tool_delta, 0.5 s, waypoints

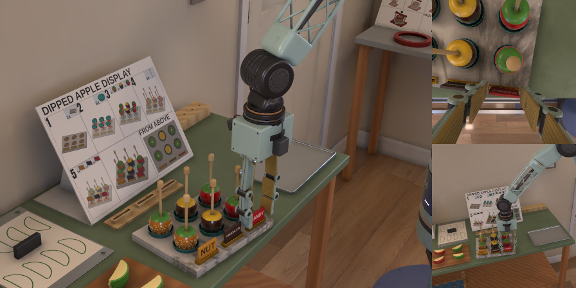R 121 858 1301, 0 100 0, 66 0 75, 66. Base. Camera 918, 1 47 88, 100 -3 0

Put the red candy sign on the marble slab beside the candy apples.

R500497440 B500500500
